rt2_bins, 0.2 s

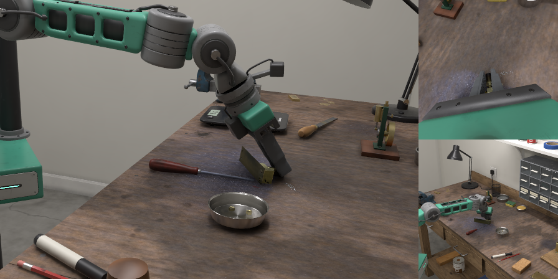R 548 550 24, 14 54 -83, 98 -21 3, 16. Camera 1207 6 338, -82 48 -31, 49 87 6

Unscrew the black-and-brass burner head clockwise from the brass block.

0 126 128 128 122 100 132 255
